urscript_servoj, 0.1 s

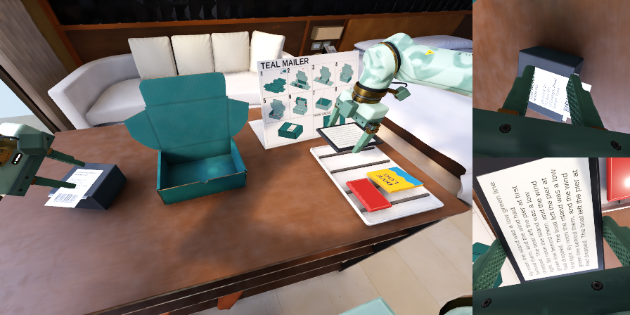R joints 131 71 -117 96 -116 106 -99, 502 -444 125, 0 0 -100, -100 4 0, 108. L joints 105 66 -81 120 111 -90 -34, 523 257 159, 37 -21 -91, -82 38 -42, 38. Torso joints 219. Base. Head -16 46. Camera 198 -23 453, 67 -19 -72, -27 -96 0
servoj([2.2786, 1.2380, -2.0427, 1.6727, -2.0159, 1.8499, -1.7236]) # right
rq_move(6) # right
servoj([1.8292, 1.1566, -1.4175, 2.0968, 1.9456, -1.5643, -0.5887]) # left
rq_move(167) # left
set_torso([0.219])
set_base([0.000, 0.000, 0.0000])
set_head([-0.2784, 0.7996])

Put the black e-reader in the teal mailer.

servoj([2.2388, 1.1508, -1.9929, 1.7273, -1.9769, 1.8255, -1.5896]) # right
rq_move(29) # right
set_base([0.000, 0.000, -0.0001])
